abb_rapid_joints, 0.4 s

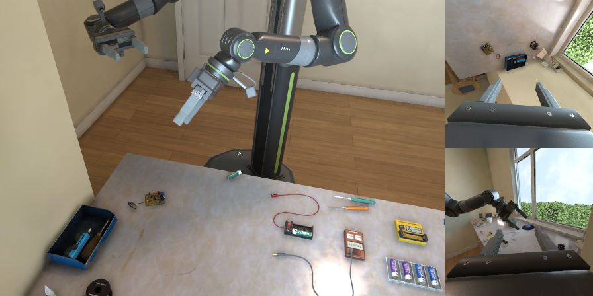R joints 40 -11 41 87 -81 79, 557 142 364, -12 99 0, 99 12 0, 70. L joints 0 33 105 25 -59 -38, 533 400 297, 70 2 -71, 52 66 53, 74. Torso joints 945. Camera 820 1009 754, -43 -65 -63, -85 53 3
T_ROB_R: MoveAbsJ [39.7,-10.6,41.1,86.8,-80.5,79.3], vmax, fine, tool0;
T_ROB_R: g_MoveTo 70.4;
T_ROB_L: MoveAbsJ [-0.3,32.9,105.4,25.4,-58.5,-38.1], vmax, fine, tool0;
T_ROB_L: g_MoveTo 74.0;
Set_torso [945.0];

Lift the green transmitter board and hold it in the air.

T_ROB_R: MoveAbsJ [39.6,-10.6,41.3,86.7,-80.6,79.4], vmax, fine, tool0;
T_ROB_L: MoveAbsJ [14.4,29.1,96.1,32.4,-82.1,-18.8], vmax, fine, tool0;
T_ROB_L: g_MoveTo 71.0;
